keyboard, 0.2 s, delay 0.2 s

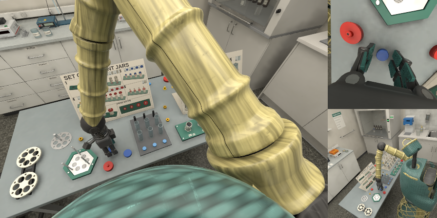R -266 697 309, 0 100 0, -43 0 90, 49. Base. Head -20 51. Camera 1602, 0 78 62, 100 0 0

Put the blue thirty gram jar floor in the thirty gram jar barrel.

> x40
